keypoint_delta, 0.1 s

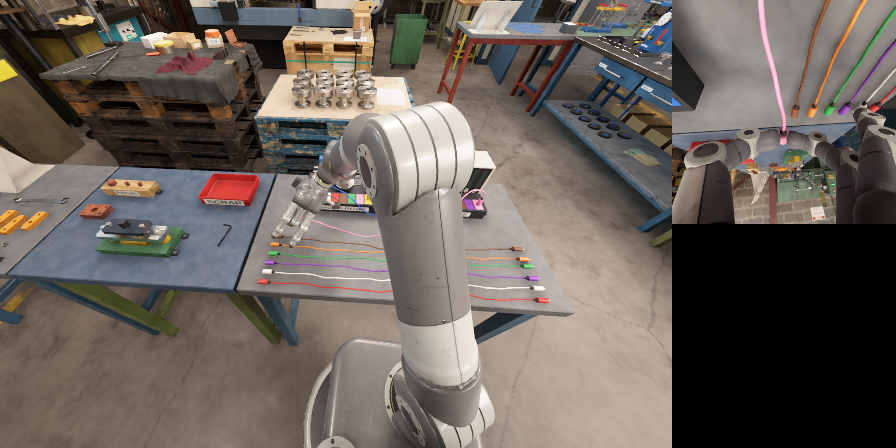R -154 600 518, -60 80 -6, -6 -12 -99, 7, tips 0 -17 158, 30 99 175, 0 13 161, -30 94 177. Base. Camera 677, 0 77 63, 100 0 0

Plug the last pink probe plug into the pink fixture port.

R505455506527516496529520509t500513492i500500500m500478485r500500500 B500500500
